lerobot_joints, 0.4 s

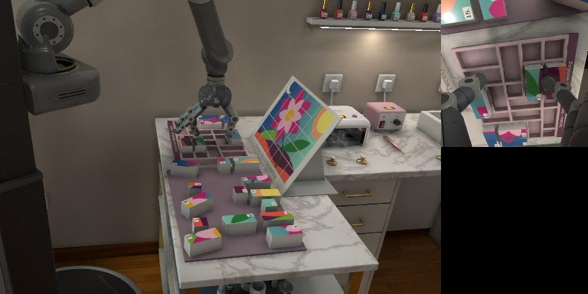R joints 16 49 6 106 -19 30 -145, 570 -102 105, 0 0 -100, -72 70 0, 90, tips 0 -58 176, 30 122 159, 0 55 178, -30 125 157. Torso joints 869. Base. Camera -403 -1050 717, 66 61 -44, 70 -71 6
{"j1.pos": 16.4, "j2.pos": 48.8, "j3.pos": 6.4, "j4.pos": 106.2, "j5.pos": -19.1, "j6.pos": 29.5, "j7.pos": -145.1, "grip.pos": 59, "thumb_x.pos": 0.0, "thumb_y.pos": -57.9, "thumb_z.pos": 175.8, "index_x.pos": 30.3, "index_y.pos": 122.3, "index_z.pos": 159.2, "middle_x.pos": 0.0, "middle_y.pos": 55.4, "middle_z.pos": 178.0, "ring_x.pos": -30.3, "ring_y.pos": 124.7, "ring_z.pos": 157.0, "t1.pos": 868.7, "forward.pos": 0.0, "left.pos": 0.0, "turn_left.pos": 0.0}

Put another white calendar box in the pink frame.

{"j1.pos": 21.6, "j2.pos": 42.1, "j3.pos": 3.9, "j4.pos": 124.6, "j5.pos": -15.3, "j6.pos": 15.9, "j7.pos": -140.3, "grip.pos": 60, "thumb_x.pos": 0.0, "thumb_y.pos": -57.8, "thumb_z.pos": 175.6, "index_x.pos": 30.3, "index_y.pos": 125.6, "index_z.pos": 156.0, "middle_x.pos": 0.0, "middle_y.pos": 55.8, "middle_z.pos": 178.0, "ring_x.pos": -30.3, "ring_y.pos": 125.5, "ring_z.pos": 156.7, "t1.pos": 869.0, "forward.pos": 0.1, "left.pos": 0.0, "turn_left.pos": 0.0}
